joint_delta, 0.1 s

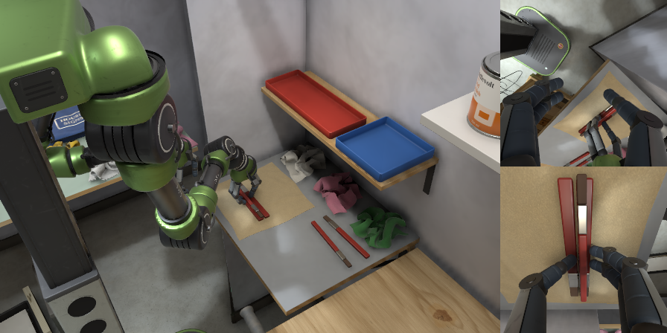R joints -50 11 77 -31 -62 -126, 443 132 927, 0 0 -100, -100 -8 0, 18, tips 0 -19 145, 12 17 147, -12 15 147. L joints -14 -39 131 -33 -63 -123, 292 225 1002, 8 -1 -100, 83 56 6, 59, tips 0 39 145, 12 -38 147, -12 -38 147. Torso joints 816. Base. Camera -50 -884 1997, 35 68 -64, 86 -50 -7

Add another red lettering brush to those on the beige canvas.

R501498519505486489510t500492501i500505500m500508500 L500500500500500500501t500500500i500500500m500500500 B500500500
